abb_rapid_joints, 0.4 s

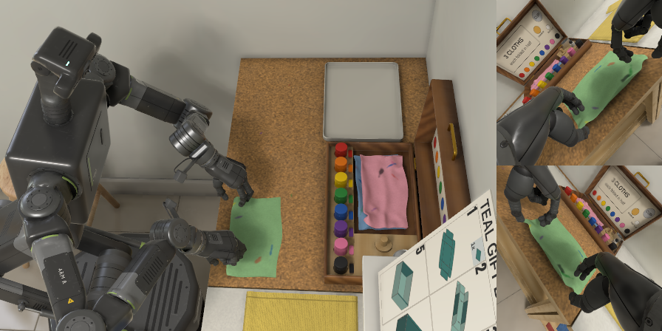R joints 95 65 -96 134 -130 59 -124, 436 -178 43, 3 1 -100, 91 41 3, 32, tips 15 23 124, 23 71 126, 6 70 125, -10 40 66, -22 39 59. L joints 52 15 -53 125 19 -107 49, 439 8 42, 3 0 -100, -97 26 -3, 32, tips 15 -24 124, 23 -70 126, 7 -70 126, -10 -40 66, -22 -39 59. Torso joints 175. Base. Camera 687 -1020 1433, -12 63 -77, 99 9 -8
T_ROB_R: MoveAbsJ [95.3,64.7,-95.9,133.9,-130.3,59.1,-123.8], vmax, fine, tool0;
T_ROB_R: g_MoveTo 32.2;
T_ROB_R: Set_thumb [15.3,23.3,123.9];
T_ROB_R: Set_index [23.3,70.6,125.6];
T_ROB_R: Set_middle [6.0,70.3,125.1];
T_ROB_R: Set_ring [-9.7,40.1,65.7];
T_ROB_R: Set_little [-21.5,38.8,59.1];
T_ROB_L: MoveAbsJ [52.5,14.7,-52.8,124.8,18.8,-107.3,49.0], vmax, fine, tool0;
T_ROB_L: g_MoveTo 31.6;
T_ROB_L: Set_thumb [15.0,-23.7,124.2];
T_ROB_L: Set_index [23.4,-70.4,125.9];
T_ROB_L: Set_middle [6.6,-70.2,125.5];
T_ROB_L: Set_ring [-10.1,-40.2,66.0];
T_ROB_L: Set_little [-21.6,-39.3,59.4];
Set_torso [174.7];
Set_base [0.0,0.0,0.0];

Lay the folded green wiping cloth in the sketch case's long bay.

T_ROB_R: MoveAbsJ [93.2,64.3,-96.8,132.8,-132.6,57.9,-123.5], vmax, fine, tool0;
T_ROB_R: g_MoveTo 32.3;
T_ROB_R: Set_thumb [15.4,23.0,123.9];
T_ROB_R: Set_index [23.3,70.2,124.8];
T_ROB_R: Set_middle [6.0,70.4,125.0];
T_ROB_R: Set_ring [-9.7,40.0,65.6];
T_ROB_R: Set_little [-20.9,38.9,59.2];
T_ROB_L: MoveAbsJ [50.4,16.2,-53.2,124.1,18.0,-104.2,48.7], vmax, fine, tool0;
T_ROB_L: g_MoveTo 31.9;
T_ROB_L: Set_thumb [15.1,-23.2,125.0];
T_ROB_L: Set_middle [6.6,-70.3,125.5];
T_ROB_L: Set_little [-21.2,-39.3,59.3];
Set_base [0.1,0.0,0.0];
